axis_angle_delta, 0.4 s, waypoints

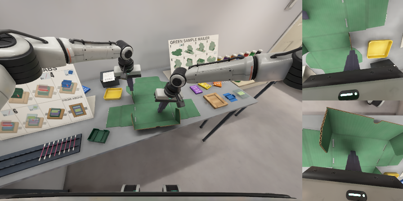R 504 -51 16, 11 22 -97, -15 97 21, 0. L 631 123 74, 20 4 -98, -16 99 0, 0. Base. Head 0 48. Camera 147 0 495, 67 0 -74, 0 -100 0

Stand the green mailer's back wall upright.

right position: -0.2 -0.1 -1.2; rotation: -0.62 0.69 0.38 0.5
left position: -1.6 -0.3 0.3; rotation: -0.21 -0.98 -0.04 0.1
